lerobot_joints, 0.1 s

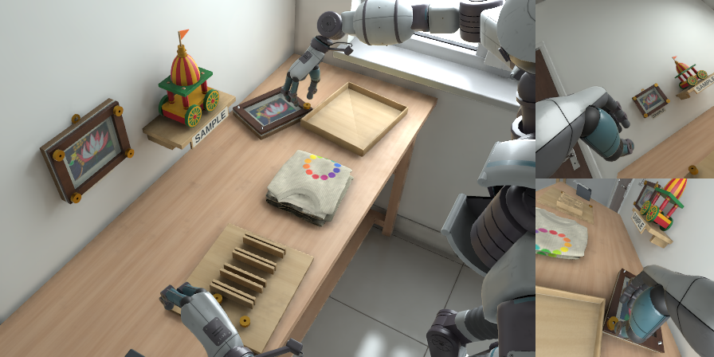R joints 91 59 -85 70 119 -54 -65, 780 -445 80, 0 0 -100, 50 87 0, 38, tips 21 28 153, 33 88 155, 9 87 154. L joints 122 112 -130 129 -81 -20 150, 534 472 247, 75 -15 -64, -63 13 -77, 24, tips 21 -35 153, 30 -80 155, 6 -80 155. Torso joints 490. Base. Camera 115 820 1112, 38 -60 -71, -85 -53 -1
{"right_j1.pos": 91.2, "right_j2.pos": 59.0, "right_j3.pos": -85.1, "right_j4.pos": 69.7, "right_j5.pos": 119.0, "right_j6.pos": -53.6, "right_j7.pos": -64.9, "right_grip.pos": 32, "right_thumb_x.pos": 21.3, "right_thumb_y.pos": 28.3, "right_thumb_z.pos": 153.4, "right_index_x.pos": 33.2, "right_index_y.pos": 87.5, "right_index_z.pos": 154.6, "right_middle_x.pos": 8.9, "right_middle_y.pos": 86.9, "right_middle_z.pos": 154.5, "left_j1.pos": 122.2, "left_j2.pos": 112.4, "left_j3.pos": -129.6, "left_j4.pos": 128.8, "left_j5.pos": -81.2, "left_j6.pos": -19.9, "left_j7.pos": 150.3, "left_grip.pos": 21, "left_thumb_x.pos": 21.4, "left_thumb_y.pos": -35.3, "left_thumb_z.pos": 153.3, "left_index_x.pos": 30.2, "left_index_y.pos": -79.9, "left_index_z.pos": 154.5, "left_middle_x.pos": 6.2, "left_middle_y.pos": -80.4, "left_middle_z.pos": 154.7, "t1.pos": 490.3, "forward.pos": 0.0, "left.pos": 0.0, "turn_left.pos": 0.0}

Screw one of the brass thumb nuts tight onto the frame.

{"right_j1.pos": 91.6, "right_j2.pos": 56.7, "right_j3.pos": -84.6, "right_j4.pos": 65.4, "right_j5.pos": 121.9, "right_j6.pos": -60.8, "right_j7.pos": -75.5, "right_grip.pos": 32, "right_thumb_x.pos": 21.4, "right_thumb_y.pos": 28.0, "right_thumb_z.pos": 153.3, "right_index_x.pos": 33.2, "right_index_y.pos": 87.6, "right_index_z.pos": 154.6, "right_middle_x.pos": 8.9, "right_middle_y.pos": 86.8, "right_middle_z.pos": 154.4, "left_j1.pos": 122.2, "left_j2.pos": 112.4, "left_j3.pos": -129.6, "left_j4.pos": 128.8, "left_j5.pos": -81.3, "left_j6.pos": -19.9, "left_j7.pos": 150.4, "left_grip.pos": 20, "left_thumb_x.pos": 21.3, "left_thumb_y.pos": -34.9, "left_thumb_z.pos": 153.3, "left_index_x.pos": 30.2, "left_index_y.pos": -79.9, "left_index_z.pos": 154.5, "left_middle_x.pos": 6.2, "left_middle_y.pos": -80.5, "left_middle_z.pos": 154.8, "t1.pos": 490.0, "forward.pos": -0.1, "left.pos": 0.0, "turn_left.pos": 0.0}
